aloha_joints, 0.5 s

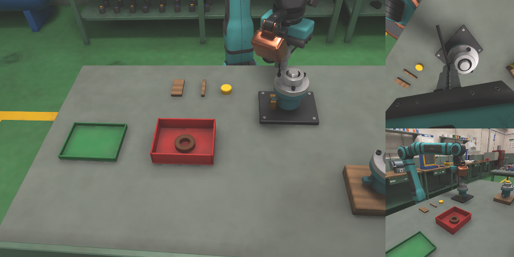R joints -17 -18 112 0 85 45, 456 120 138, 0 0 -100, 47 88 0, 4. Camera 1178 55 662, -67 -16 -73, -16 98 -7
[-0.294, -0.310, 1.959, -0.001, 1.490, 0.779, 0.04]

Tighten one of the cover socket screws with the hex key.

[-0.299, -0.302, 1.955, -0.005, 1.491, 2.018, 0.00]
